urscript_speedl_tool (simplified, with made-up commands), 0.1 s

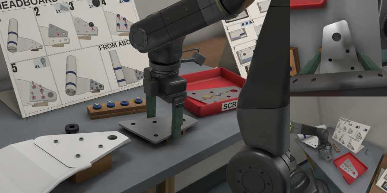R 45 503 999, 0 100 0, 51 0 -86, 97. Base. Camera 530, 0 40 92, 100 -1 0

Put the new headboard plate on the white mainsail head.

speedl(in_tool([-0.002, 0.000, -0.014, 0.00, 0.00, 0.00]), a=5)
rq_move(47)
set_base([0.000, 0.000, 0.00])
